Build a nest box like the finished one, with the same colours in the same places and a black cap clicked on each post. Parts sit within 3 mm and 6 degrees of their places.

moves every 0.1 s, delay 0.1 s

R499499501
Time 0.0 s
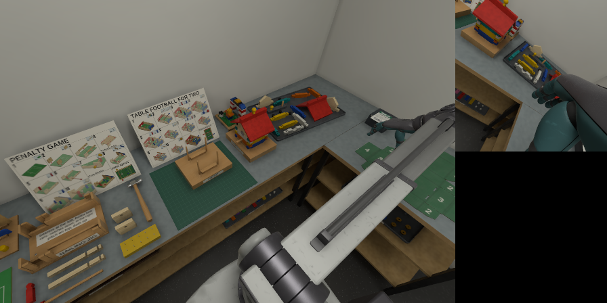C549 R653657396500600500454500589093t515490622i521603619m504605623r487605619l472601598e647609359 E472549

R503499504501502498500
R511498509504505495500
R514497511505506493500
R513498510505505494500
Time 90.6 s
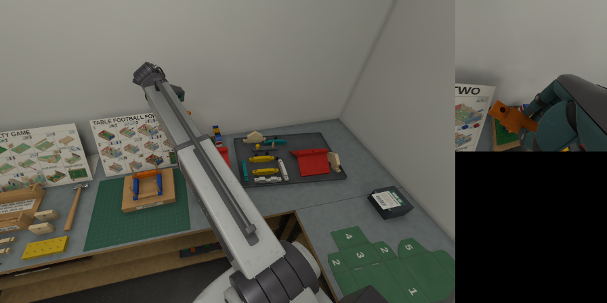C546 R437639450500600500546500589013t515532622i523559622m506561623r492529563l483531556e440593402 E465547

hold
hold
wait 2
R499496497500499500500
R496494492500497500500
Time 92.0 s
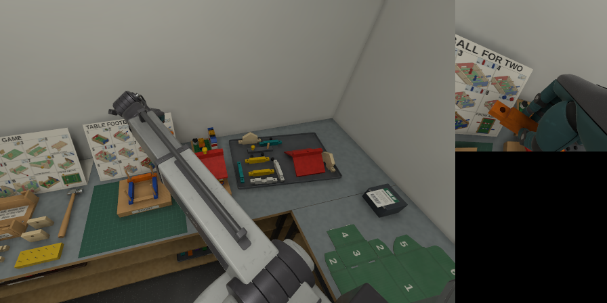C546 R417649421500600501517499599013t515532622i523559622m506561623r492529563l483531556e433603374 E464546

R479527460499489501500
R480527460499489501500
R480529460499489500500
R480529461500489500500
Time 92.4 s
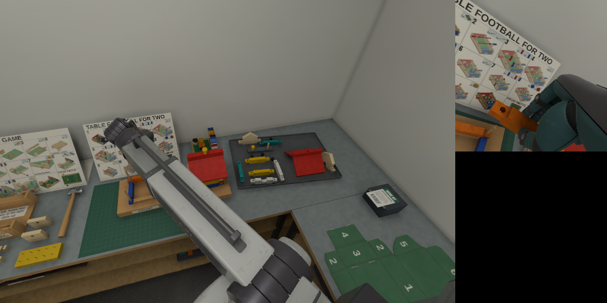C546 R408662402499600501500499600013t515532622i523559622m506561623r492529563l483531556e430613357 E464546

R480530463500489501500
R482531465499489501500
R486529472499490501500
R491526481500492501500
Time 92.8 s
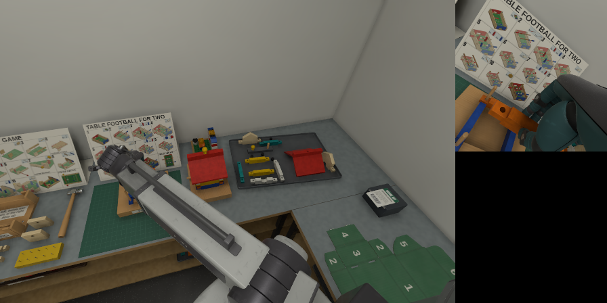C546 R399675385499600502483498599013t515532622i523559622m506561623r492529563l483531556e428625343 E464546

R495520490
R498513497499499500500
R500506500
hold
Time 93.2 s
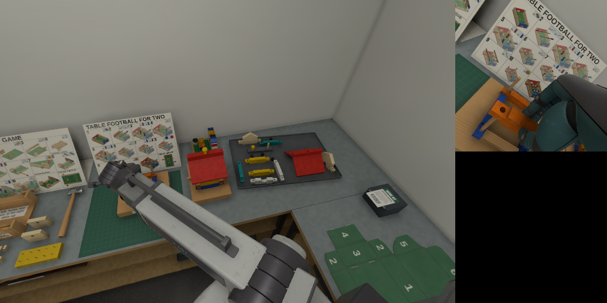C546 R396684379498600502476498597013t515532622i523559622m506561623r492529563l483531556e428632338 E464546

hold
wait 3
R500499502
hold
hold
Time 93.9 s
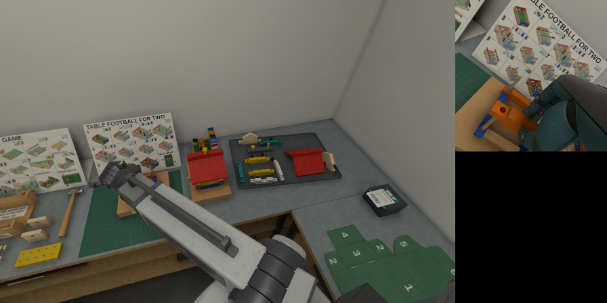C546 R396684379498600501476498597013t515532622i523559622m506561623r492529563l483531556e428632339 E464546

hold
R501502502
R501504502500501499500
R501505502
R501505502500501499500
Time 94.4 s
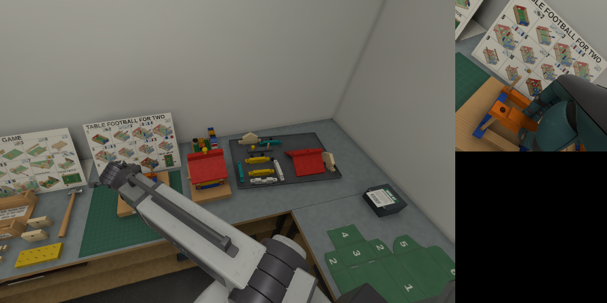C546 R396685380499600501477499597013t515532622i523559622m506561623r492529563l483531556e427633339 E464546

R501504502
hold
R500502501
R500503501
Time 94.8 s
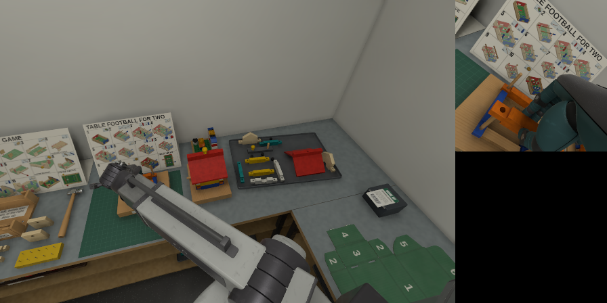C546 R397687380500600501477499597013t515532622i523559622m506561623r492529563l483531556e427634339 E464546

R501506501
R501508501
R501506501
hold
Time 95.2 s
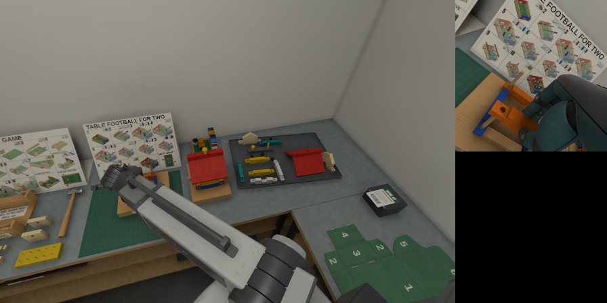C546 R397689380500600501477499597013t515532622i523559622m506561623r492529563l483531556e427636339 E464546

hold
R500510501
R500520501
R500523501
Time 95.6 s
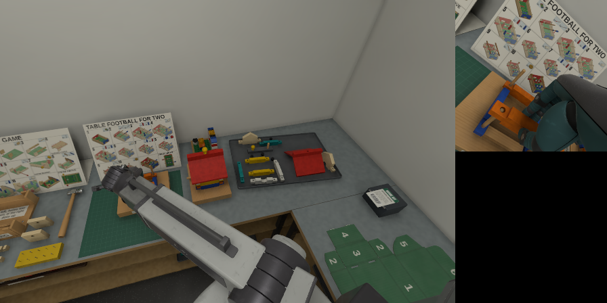C546 R397692380500600501477499597013t515532622i523559622m506561623r492529563l483531556e427638339 E464546

R501523501
R501524501
R500522500
R500517500
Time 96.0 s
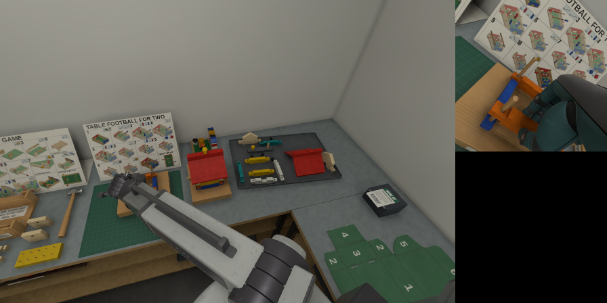C546 R397702380500600501477499597013t515532622i523559622m506561623r492529563l483531556e427647339 E464546

R501510500m501493497
R501505500
Rm500493497
hold
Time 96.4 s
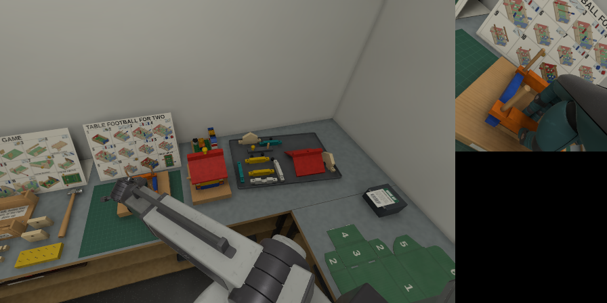C546 R397708380500600501477499597013t515532622i524559622m507561623r492529563l483531556e427651339 E464546

hold
R501501500500500500500
R501503500
R500503500
R500503500t501512496i498493498m500495498r500500499
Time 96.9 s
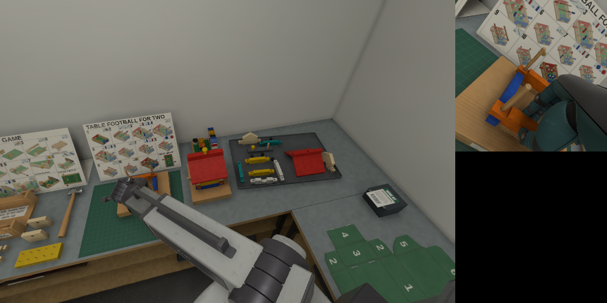C546 R397708380500600502477498597013t515532622i524560622m507561623r492529563l483531556e427652339 E464546

Rt500504499i499498500m500498500r500500499
Rt500499500i500501500m500501500r499500500
Rr499500500
Rt500499500m500501499r500500499
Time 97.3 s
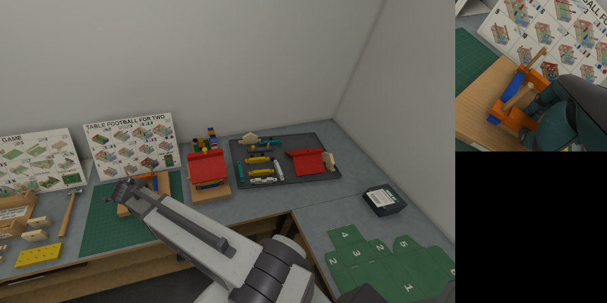C546 R397709380500600502477498597016t514531622i523561623m507563623r492529564l483531556e426652339 E464546

Rt500499500i500501500r500500499
Rt500497500i500503500m500503500
Rt501495500i500508500m500505500r500500503l500500504
Rt501496500i500507500l500500505
Rt501498500i500504500r499501509l500501510
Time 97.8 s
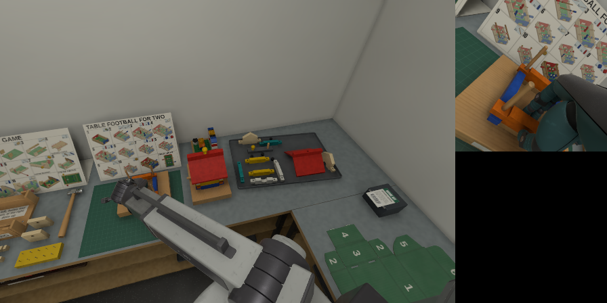C546 R397709379500600502477498597022t514528622i523565623m507566623r492529564l483531557e426652339 E464546

Ri500500499r499501506l500500506
Ri500499500l500500506
Rr500501503l500500505
Rt500501500m499500500r500501503
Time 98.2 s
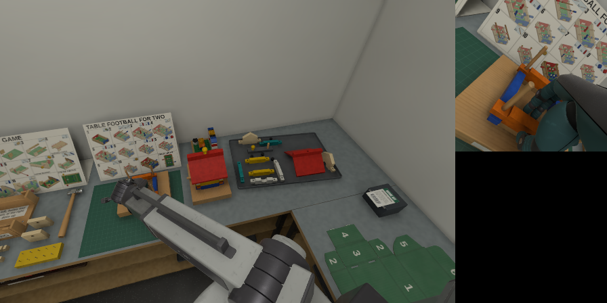C546 R397709379500600502477498597027t515526622i523568623m507568623r492530573l482531565e426652339 E464546

Rr500501503
R500499501t500498500i500502500m500502500r500501503l501501502
R500494501i500503500m500503500
R501487501l500501501
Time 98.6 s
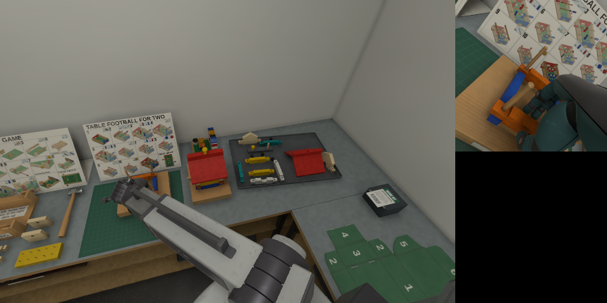C546 R397709379500600502477498597028t515526622i523569623m506569623r492531577l482531569e426652339 E464546

R501476501m500501500l500501501
R500466501t500499500l500501501
R500460501
R501459503
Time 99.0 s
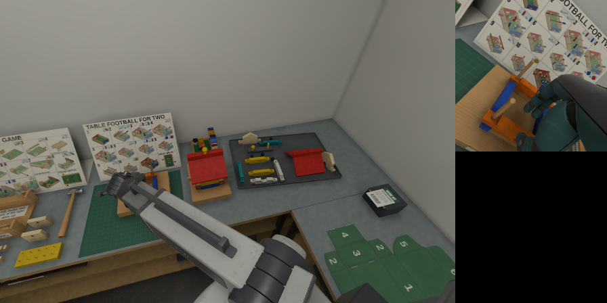C546 R397696379500600502477498597032t515524622i523571623m506571623r492531578l482532570e427644339 E464546

R503464511
R506470521
R514475532
R522477538499501500500
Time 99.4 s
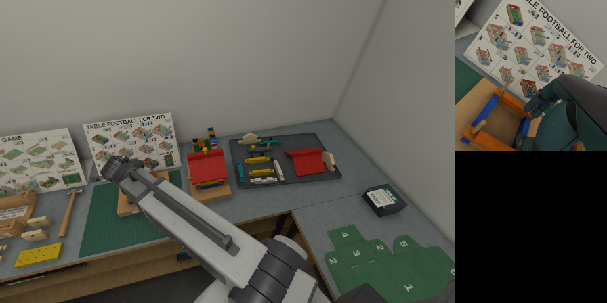C546 R399681386500600501477499597032t515524622i523571623m506571623r492531578l482532570e428630342 E464546

R529480539
R534484538499501501500
R538488535499501501500
R541490532499501501500
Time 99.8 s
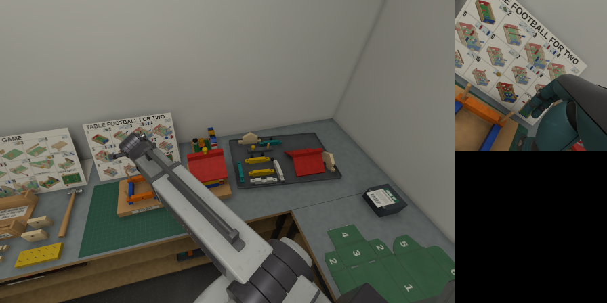C546 R412673402499600499479500598032t515524622i523571623m506571623r492531578l482532570e437623357 E464546

R544492529499501501500
R545494528499501500500
R546496526499501500500
R547497524
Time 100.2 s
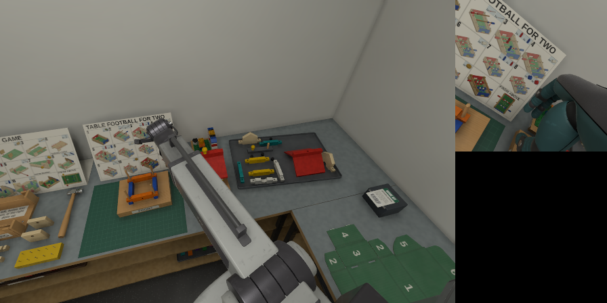C546 R431670415498600497480502598032t515524622i523571623m506571623r492531578l482532570e453619368 E464546

R548499523499501500500
R548501521
R548502520
R549503519500501500500
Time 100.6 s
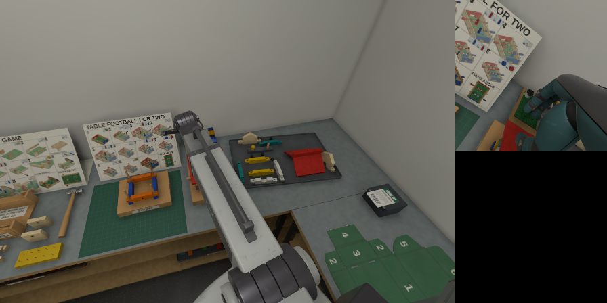C546 R452669424497600496481503598032t515524622i523571623m506571623r492531578l482532570e471619376 E464546

R549505517
R549506516
R550508516500501499500
R549510515501501499500
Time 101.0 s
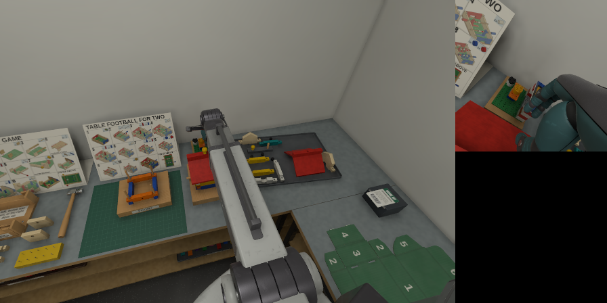C546 R474672432497600496481503598032t515524622i523571623m506571623r492531578l482532570e488620382 E464546

R549512514501501499500
R549513513501501498500
R548514512
R547517511501501499500
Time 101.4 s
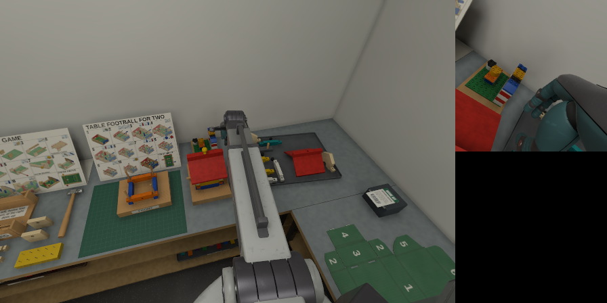C546 R496677438498600497483503598032t515524622i523571623m506571623r492531578l482532570e506624387 E464546

R546520511502501499500
R545523511502501498500
R544526510
R541529509501501499500
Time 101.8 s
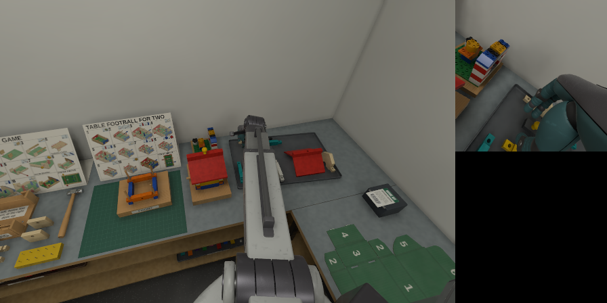C546 R517686442499600499484501599032t515524622i523571623m506571623r492531578l482532570e522632391 E464546

R536534509501501499500
R530537508
R521535506500501499500
R512530504
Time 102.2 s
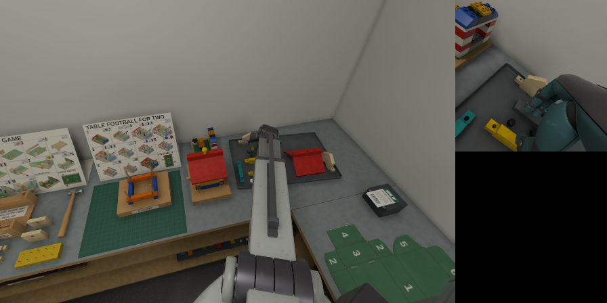C546 R532702446499600500485500599032t515524622i523571623m506571623r492531578l482532570e535645395 E464546

R505521502
R501513501
hold
R499502500
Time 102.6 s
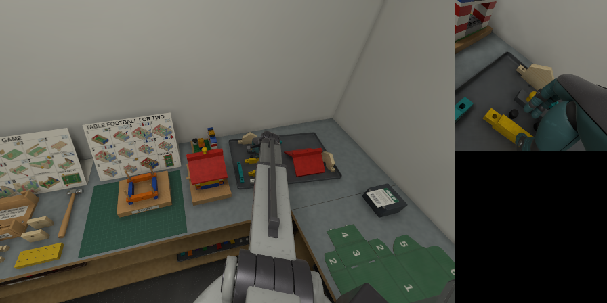C546 R534710447500600500485500599032t515524622i523571623m506571623r492531578l482532570e538653396 E464546

hold
hold
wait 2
R498500500
hold
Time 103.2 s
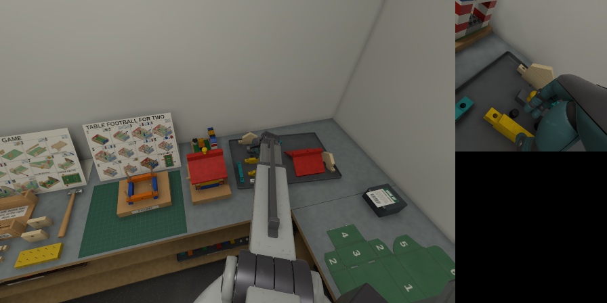C546 R534710447500600500485500599032t515524622i523571623m506571623r492531578l482532570e538653396 E464546

hold
hold
R500506502500501500500
R501513503
R501519503500501500500
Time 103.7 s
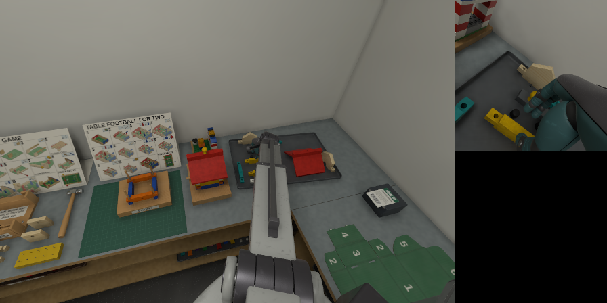C546 R534711447500600500486500599032t515524622i523571623m506571623r492531578l482532570e538654396 E464546

R501522503t500501500i500496500m500498500
R500519502t500505500i500493500m500495500
R499513501t500508500i500493499m500492500
R499507500t500510500i500492499m500490500
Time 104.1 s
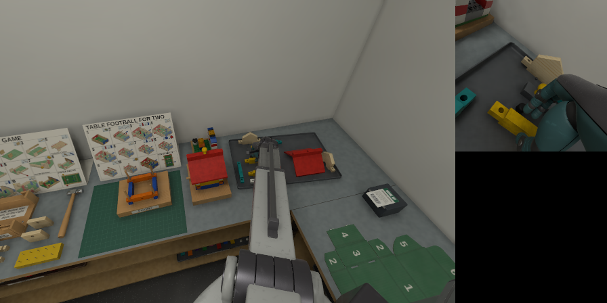C546 R535720448500600500487500599028t515525622i523568623m506569623r492531578l482532570e538661397 E464546

Rt500506500i500494499m500495500
Ri500497500m500495500
Rt500504499i499500500m500497499r500500499
Rt501512495i499496499m500494497r500499496l501500497
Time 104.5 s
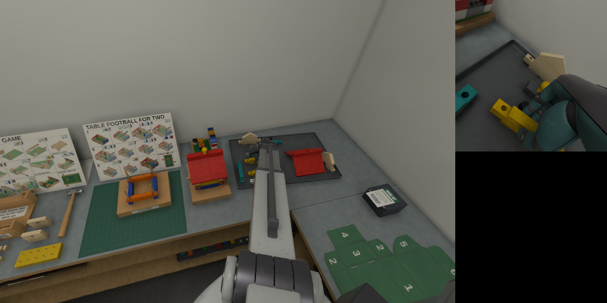C546 R535721448500600500487500599016t515531622i524562623m506562623r492531578l482532570e538663397 E464546

Rt502520492i499492498m499491495l501499496
R499499500t502519492i499490497m499490495r500499496l502499496
R499497500t502519492i499489497m499488495r500499496l502499496
R500494501r500499496l502500496
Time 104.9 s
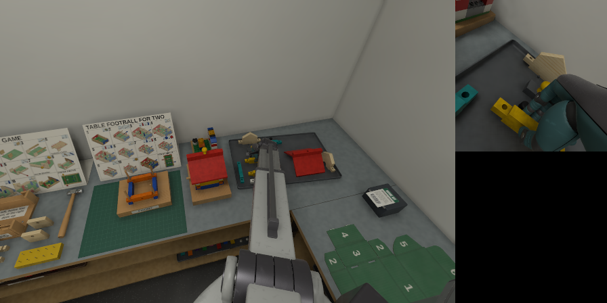C546 R535721447500600500487500599013t515534621i524562623m506561623r492531575l483531567e538663397 E464546

R500493501r500499496l501499496
R499496500r500499496l501499496
R499499500r500499496l500499496
Rr500499496
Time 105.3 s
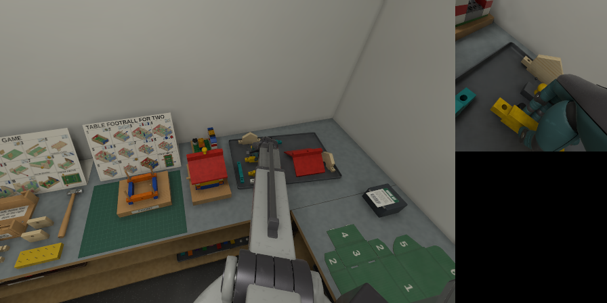C546 R535719448500600500487500599013t515534621i524561623m506561623r492529571l484530562e538661397 E464546

Rr500499496
R499499500r500499496l500501499
R499494500
R498487500
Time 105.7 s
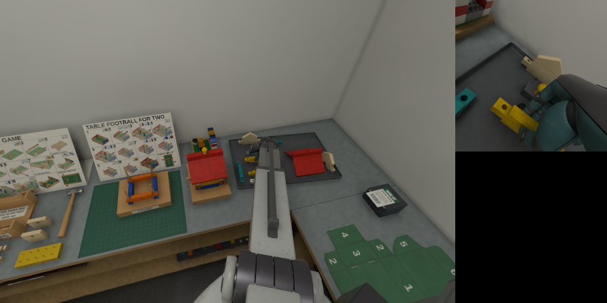C546 R535718447500600500487500599013t515534621i524561623m506561623r492528566l483530558e538661397 E464546

R494476499
R489466497r500501498l500500499
R482460495
R476458494
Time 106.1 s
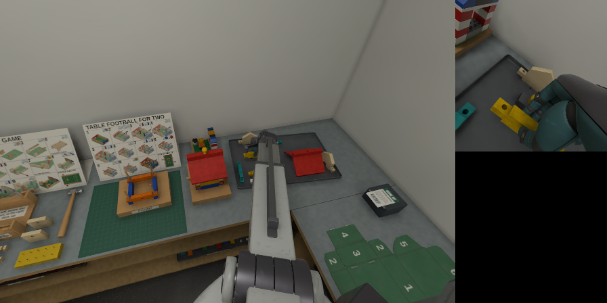C546 R531706446500600500487500599013t515534621i524561623m506561623r492528565l483531557e536652396 E464546

R469459492500497500500
R465462491500493500500
R461467490500490500500
R458471490499488500500
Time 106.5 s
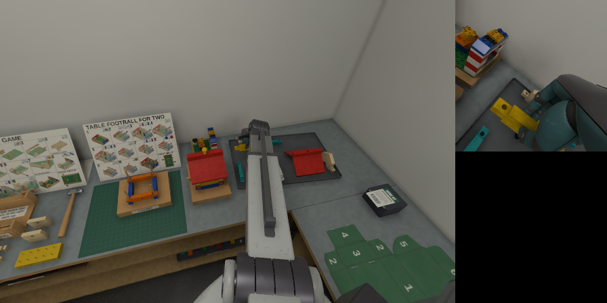C546 R518689442501600500480500598013t515534621i524561623m506561623r492529564l483531556e526637392 E464546

R456474489499487501500
R454478489499486501500
R452482488499485501500
R451484488499485501500
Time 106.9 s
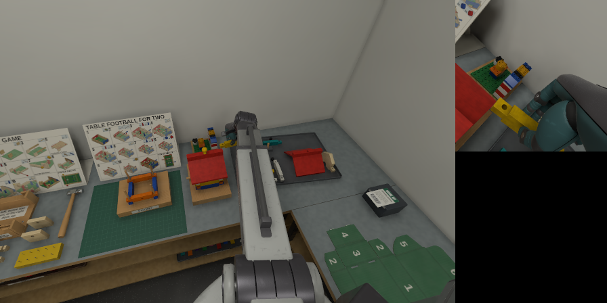C546 R498678437501600500461501592013t515534621i524561623m506561623r492529564l483531556e514627389 E464546

R451487487498485501500
R451490486498485502500
R450492486498485502500
R450494486498485502500
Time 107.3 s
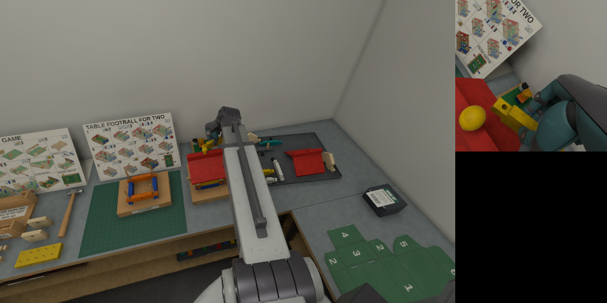C546 R477672430500600498441502581013t515534621i524561623m506561623r492529564l483531556e501622387 E464546

R450496485499484501500
R450497484499484502500
R450499484499485502500
R450500484499484502500
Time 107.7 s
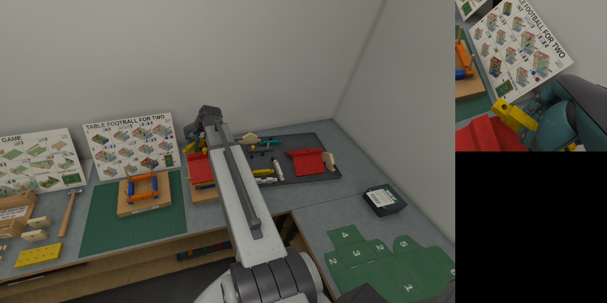C546 R455670423499600496424502565013t515534621i524561623m506561623r492529564l483531556e487620386 E464546

R451501483499484502500
R451502482500484502500
R451503481501484502500
R452505480501484502500
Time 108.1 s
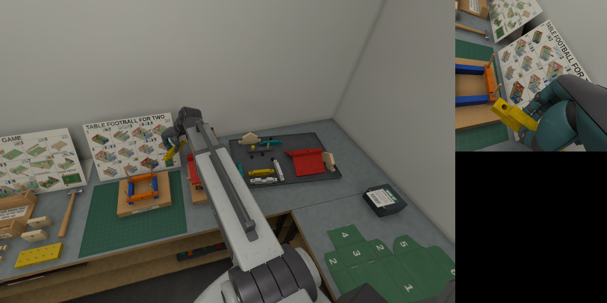C546 R433670414499600496410501544013t515534621i524561623m506561623r492529564l483531556e472620385 E464546

R453506479501484502500
R453506479501483502500
R453507478501483502500
R454509477501483501500
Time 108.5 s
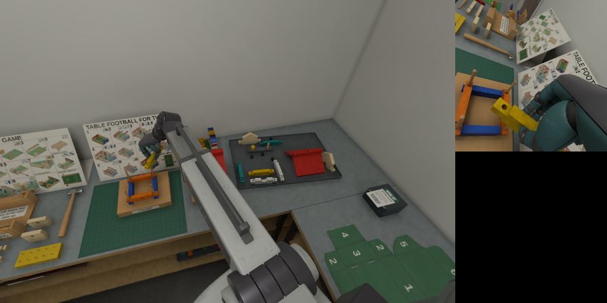C546 R412673405498600497402499520013t515534621i524561623m506561623r492529564l483531556e456622383 E464546

R456510477502482501500
R459511477502482502500
R463513477501482501500
R469515479500483501500
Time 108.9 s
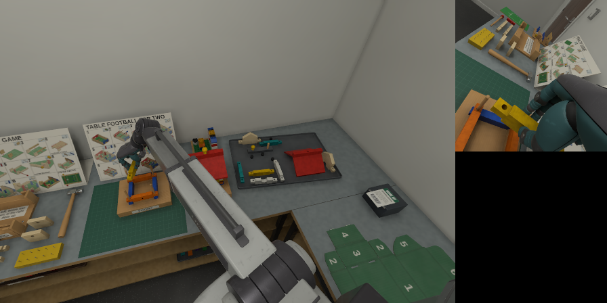C546 R393677394498600500400498493013t515534621i524561623m506561623r492529564l483531556e439626380 E464546

R477516485500486501500
R486516490500489501500
R493513495500492501500
R498509499500495501500
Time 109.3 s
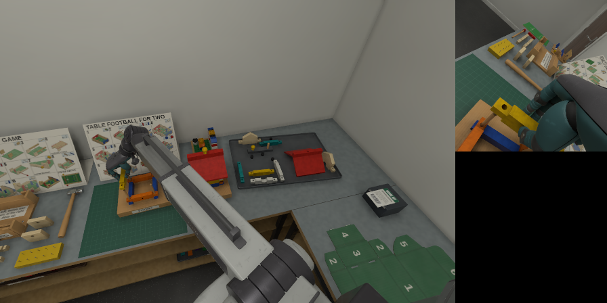C546 R384684387497600500404497473013t515534621i524561623m506561623r492529564l483531556e428632380 E464546

R500505501
hold
hold
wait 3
R501500501
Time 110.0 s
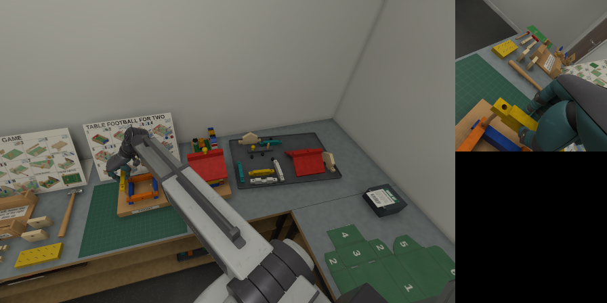C546 R384686387496600500405496470013t515534621i524561623m506561623r492529564l483531556e427634380 E464546

R502500501
hold
hold
hold
R499501500500500499500
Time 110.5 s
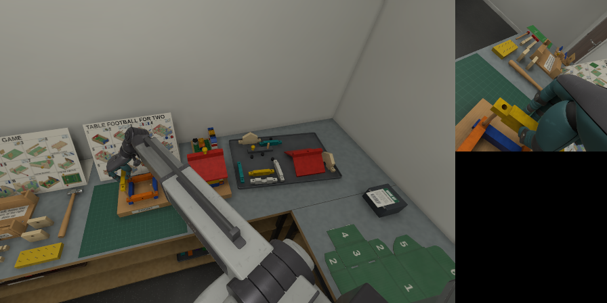C546 R384686387496600500405496470013t515534621i524561623m506561623r492529564l483531556e427634380 E464546

R499503499500500498500
R499504500
R500505501
R501507501
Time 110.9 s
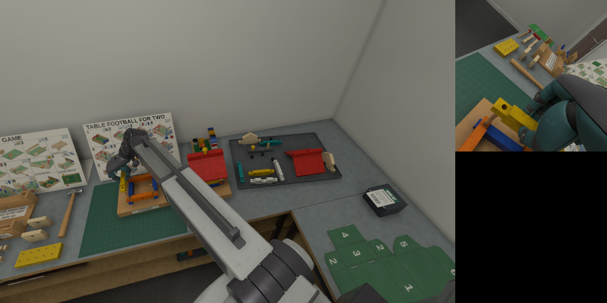C546 R384687387498600500405498470013t515534621i524561623m506561623r492529564l483531556e426635380 E464546

R501508501
R500505501
hold
hold
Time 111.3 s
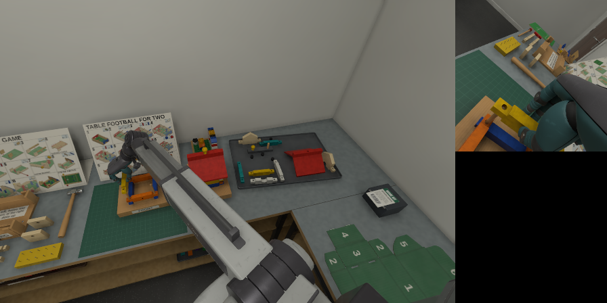C546 R384690387498600500405498470013t515534621i524561623m506561623r492529564l483531556e426637380 E464546

R501508501
R501515501
R500518501
R500518500t501518493i498489497r499500498
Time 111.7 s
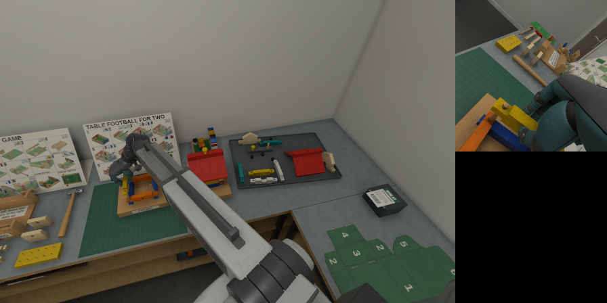C546 R384694387498600500405498470013t515534621i524561623m506561623r492529564l483531556e426640380 E464546

R501517500499500500500
R501517501
R500514501
R500509500
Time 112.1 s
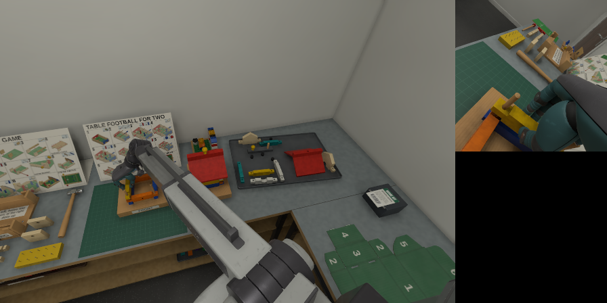C546 R384702387498600499405498470013t515533621i524561623m506561623r492528564l483531556e426647381 E464546

R500504500
hold
hold
R501502501
R501503501501500500500
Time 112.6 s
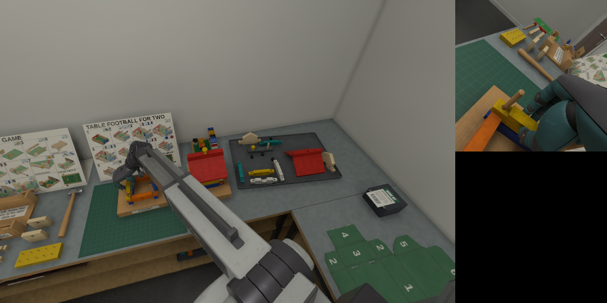C546 R383704386498600499405498470013t515533621i524561623m506561623r492528564l483531556e426649381 E464546

R500503501
R500502501t501514495i498492498m500492497r500500499
Rt500505498i499497499m500497499r500500499
Rt500499500i500501500m500501500r499500500
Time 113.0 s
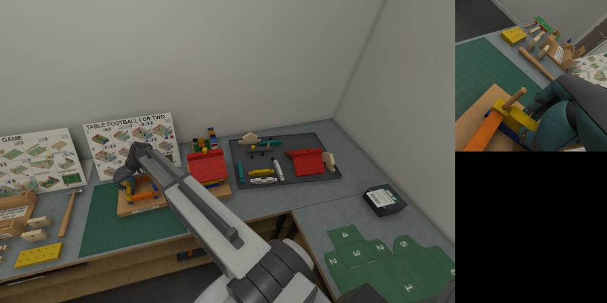C546 R383705387498600500405498470013t515533621i524561623m506561623r492528564l483531556e426650380 E464546

Rr499500500
Rt500499500i501501500m500501500r500500499
Ri500501500m500501500r500500499
Rt500497500i500503500m500503500
Rt500496500i500504500m500504500
